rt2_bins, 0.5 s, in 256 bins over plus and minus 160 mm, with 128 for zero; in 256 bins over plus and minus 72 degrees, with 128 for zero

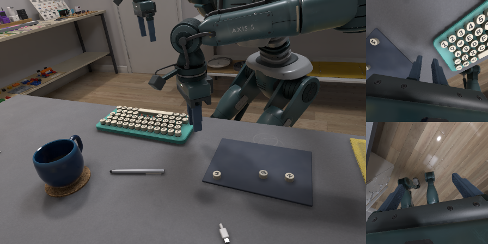R 382 -166 187, 0 0 -100, 0 -100 0, 110. L 436 322 63, 1 -1 -100, -13 -99 1, 23. Base. Camera 647 794 385, -30 -80 -52, -91 41 -10

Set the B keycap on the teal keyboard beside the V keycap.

0 128 128 128 128 128 128 0 95 225 122 128 128 128 202 128 128 128
